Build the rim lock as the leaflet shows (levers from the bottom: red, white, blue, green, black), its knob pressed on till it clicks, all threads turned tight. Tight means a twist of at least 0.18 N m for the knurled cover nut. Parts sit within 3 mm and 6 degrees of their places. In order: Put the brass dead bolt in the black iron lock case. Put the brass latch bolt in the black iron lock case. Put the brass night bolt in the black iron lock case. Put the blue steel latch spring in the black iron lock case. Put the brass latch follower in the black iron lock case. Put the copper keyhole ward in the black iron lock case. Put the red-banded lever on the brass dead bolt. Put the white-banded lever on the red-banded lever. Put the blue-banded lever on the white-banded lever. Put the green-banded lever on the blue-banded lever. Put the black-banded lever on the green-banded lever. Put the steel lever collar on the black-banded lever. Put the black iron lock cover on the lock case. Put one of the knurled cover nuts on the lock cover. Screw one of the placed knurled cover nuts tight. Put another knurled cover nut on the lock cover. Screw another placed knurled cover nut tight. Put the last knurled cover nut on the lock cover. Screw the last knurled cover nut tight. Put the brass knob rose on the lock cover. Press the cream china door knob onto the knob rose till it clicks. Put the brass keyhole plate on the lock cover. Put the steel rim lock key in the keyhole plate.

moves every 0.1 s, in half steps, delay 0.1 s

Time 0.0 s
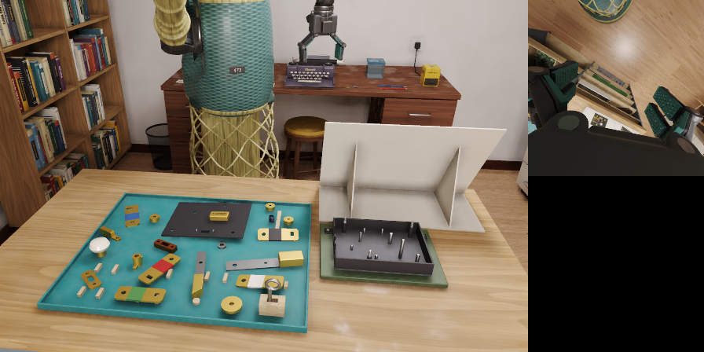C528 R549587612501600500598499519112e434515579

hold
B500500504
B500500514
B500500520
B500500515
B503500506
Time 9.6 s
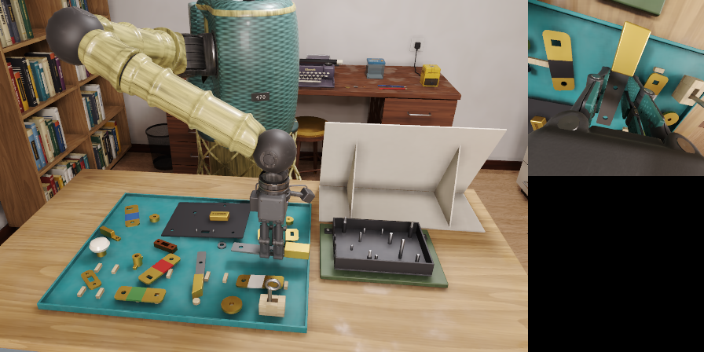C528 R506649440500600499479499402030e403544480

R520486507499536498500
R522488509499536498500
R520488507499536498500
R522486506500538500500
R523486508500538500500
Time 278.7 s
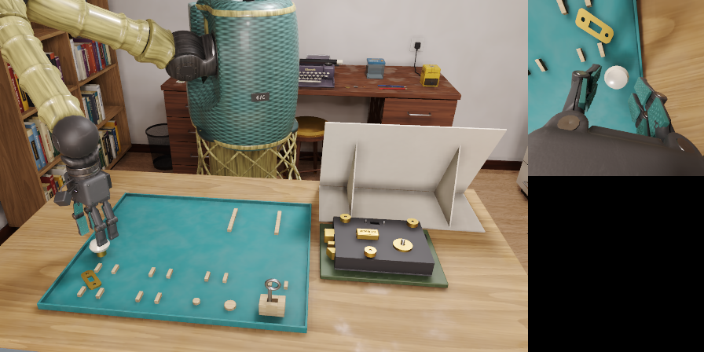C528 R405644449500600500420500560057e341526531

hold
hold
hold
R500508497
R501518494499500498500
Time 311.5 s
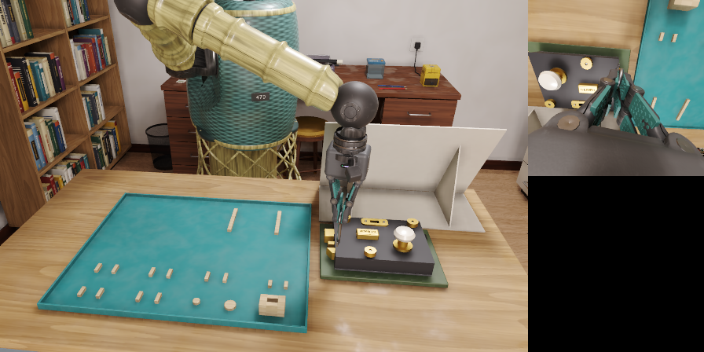C528 R543625439500600500407500536006e440524484

R530500523500536500500
R531498524500536500500
R529498526499538498500
R529498526499536498500
R529498526500536500500
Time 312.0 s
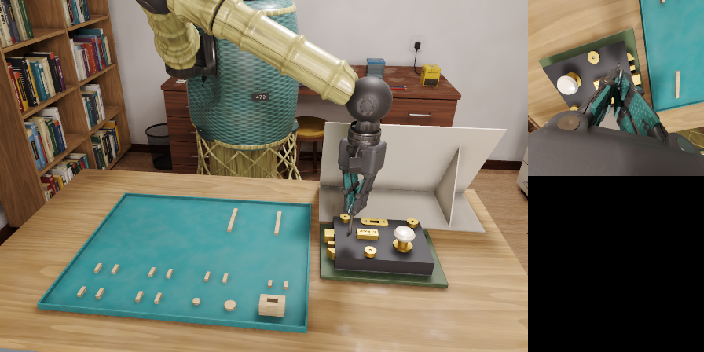C528 R551625446500600500426500567006e449519487

R530498523500536500500
R530500523500536500500
R529500526500536500500
R529498526500538500500
R531498524500538500500
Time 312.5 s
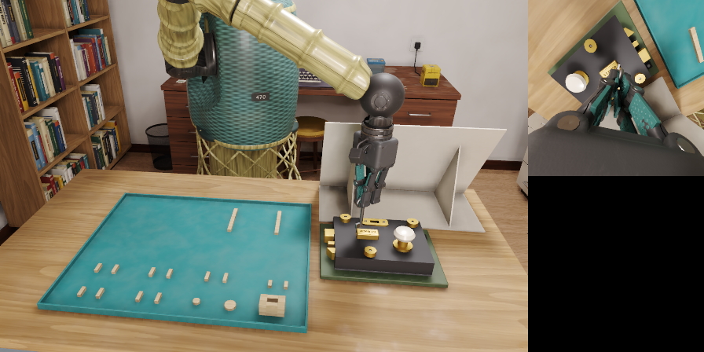C528 R559625452500600500454500589006e458515491

R531498524500536500500
R530500523500536500500
R528500524500536500500
R528500524499536498500
R526506521499536498500
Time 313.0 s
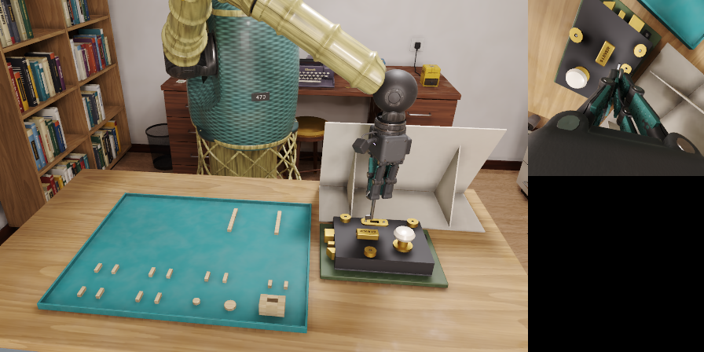C528 R567625459500600501488499599006e468510496

R519512516500534500500
R509510508500520500500
R502502503500506500500
hold
hold
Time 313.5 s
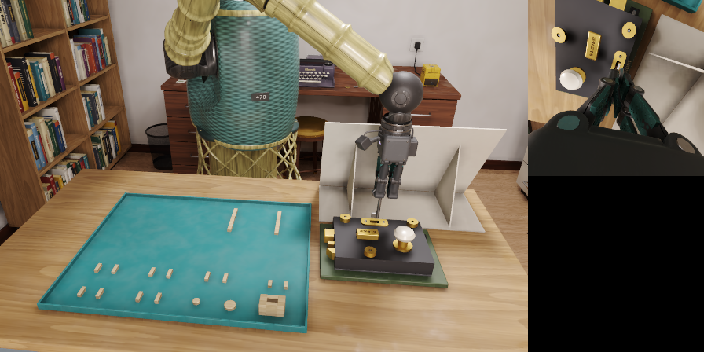C528 R572627463500600500511500599006e474508499

R502504499
R503512500500502500500
R503516500
R500518500
R500518500
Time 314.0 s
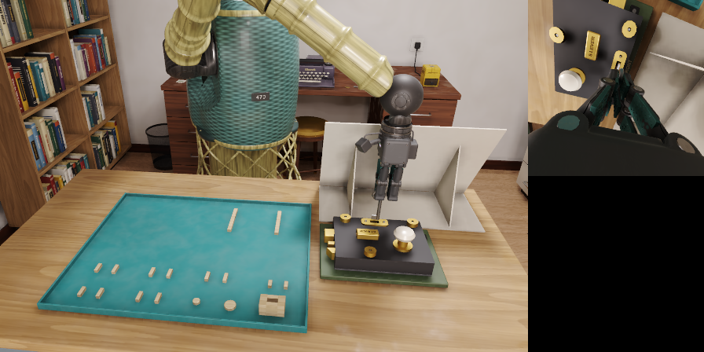C528 R572629462500600500512500599006e475509499

R500516500
R500508500
hold
hold
R500512503
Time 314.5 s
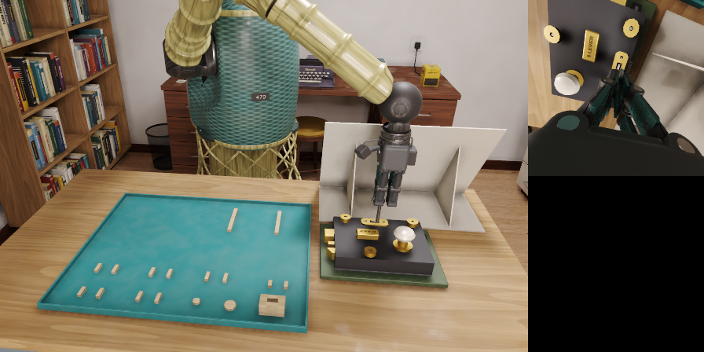C528 R572632462500600500512500599006e476511498

R500524500
R500524500
R500516500
R500514503
R501516502
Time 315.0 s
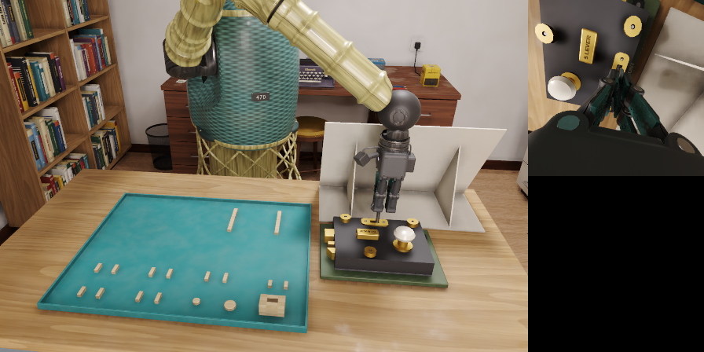C528 R572637462500600500512500599006e477513497

hold
hold
hold
hold
R500500500
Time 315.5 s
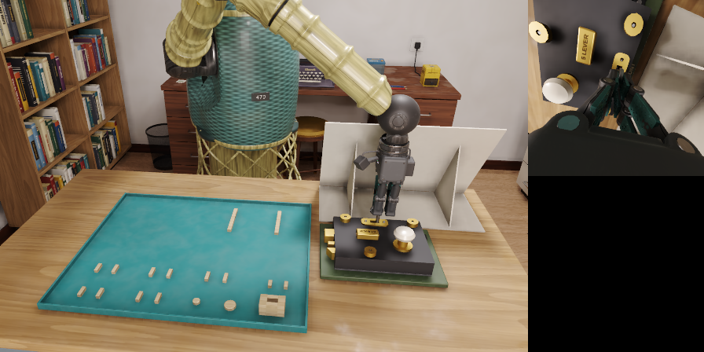C528 R572639463500600500512500599006e478514497

R499502498
hold
hold
hold
R500500500500500500510
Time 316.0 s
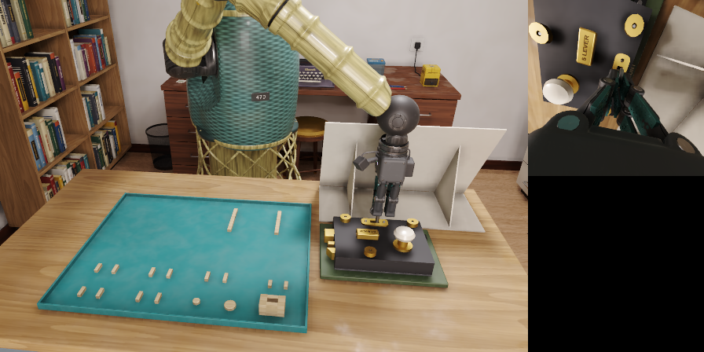C528 R572639462500600500512500599006e478514497

hold
hold
hold
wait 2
R500480500
R500460500
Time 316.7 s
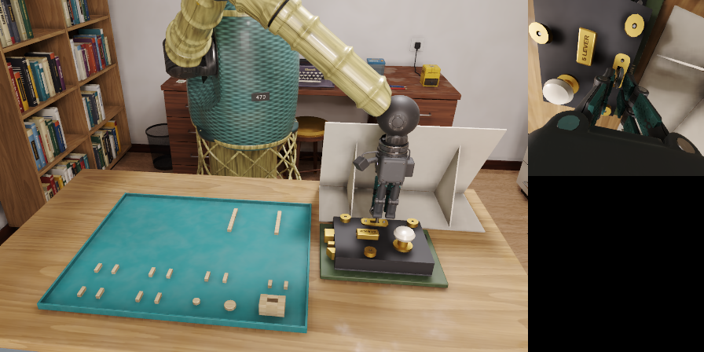C528 R572639462500600500512500599016e478514497

R500440503
R500426503500500500540
R500422500500500500540
R500430500500500500540
R502446499500500500521
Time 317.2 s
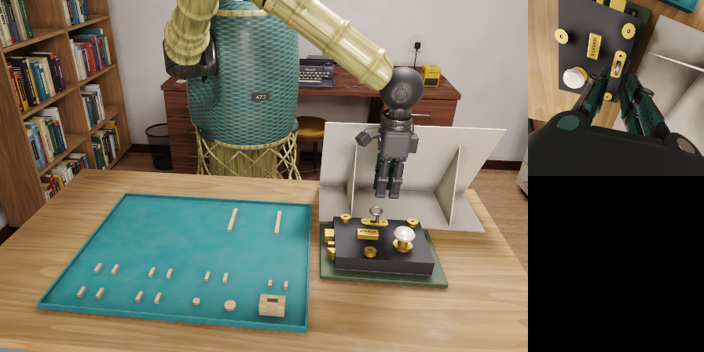C528 R572623462501600500512500599040e473507500

R500466500
R500484500
hold
hold
hold
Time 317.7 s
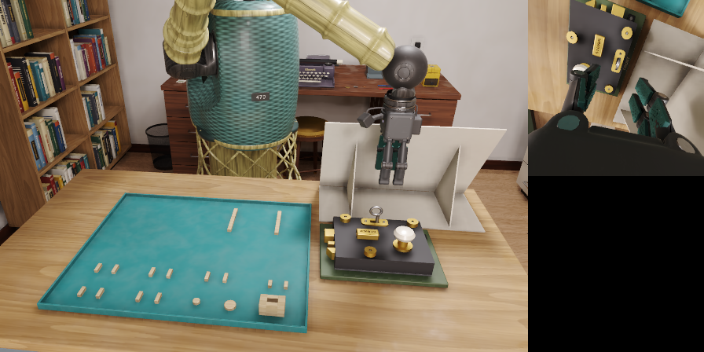C528 R572614462501600500512500599061e471503502

hold
hold
hold
hold
hold
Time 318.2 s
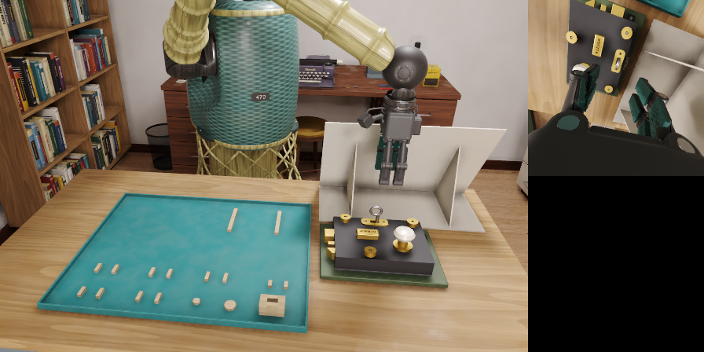C528 R572614462501600500512500599061e471503502

hold
hold
hold
hold
hold
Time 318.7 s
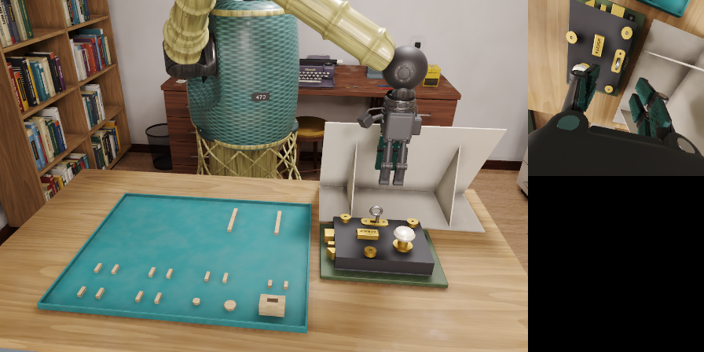C528 R572614462501600500512500599061e471503502

done
